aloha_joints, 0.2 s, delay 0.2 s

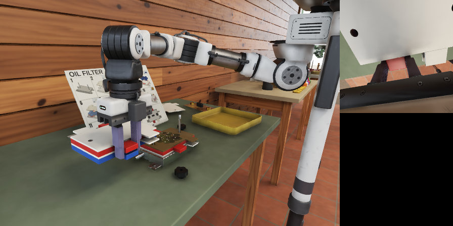R joints -28 102 -92 83 103 -90 112, 434 547 131, 0 0 -100, 0 -100 0, 36. Torso joints 591. Base. Camera 96 832 346, 59 -76 -29, -79 -62 2
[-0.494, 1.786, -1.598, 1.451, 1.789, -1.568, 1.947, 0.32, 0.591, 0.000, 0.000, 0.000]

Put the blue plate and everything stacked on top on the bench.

[-0.582, 1.688, -1.688, 1.351, 1.703, -1.483, 1.926, 0.23, 0.591, 0.000, 0.000, 0.000]
